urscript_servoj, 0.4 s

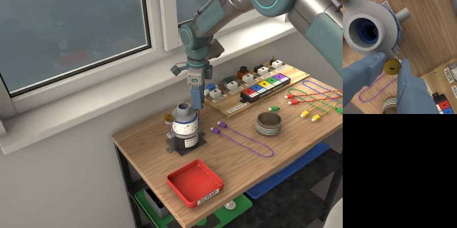R joints 7 58 71 -3 48 134, 720 -92 148, 4 -4 -100, 66 -75 6, 25. Torso joints 258. Camera 25 460 783, 67 -42 -61, -58 -81 -8
servoj([0.1199, 1.0097, 1.2467, -0.0493, 0.8363, 2.3338])
rq_move(184)
set_torso([0.258])

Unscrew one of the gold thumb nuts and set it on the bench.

servoj([0.1226, 1.0037, 1.2543, 0.0096, 0.8219, 1.4793])
rq_move(255)
